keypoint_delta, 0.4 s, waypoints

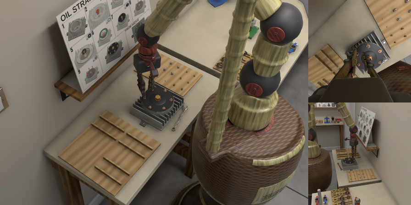R 3 1221 1095, -1 100 1, 93 0 37, 20. Camera 1329, 2 77 64, 100 -3 0

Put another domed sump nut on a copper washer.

R546493574505501491497500507
